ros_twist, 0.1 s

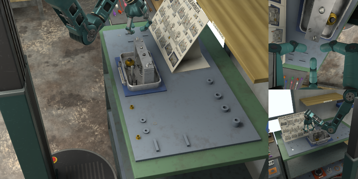R 422 239 1030, 0 0 -100, -98 20 0, 36, tips 0 -26 137, 23 13 137, -23 13 137. Base. Camera 151 -1169 1941, 14 73 -66, 98 -19 -1

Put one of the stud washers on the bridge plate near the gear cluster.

twist: {linear: {x: -0.048, y: 0.197, z: -0.002}, angular: {x: 0.00, y: 0.01, z: 0.71}}
gripper: {position: 0.036}
thumb: {thumb_x: 0.000, thumb_y: 0.000, thumb_z: 0.000}
index: {index_x: 0.000, index_y: 0.000, index_z: 0.000}
middle: {middle_x: 0.000, middle_y: 0.000, middle_z: 0.000}
cmd_vel: {linear: {x: 0.000, y: 0.000}, angular: {z: 0.00}}
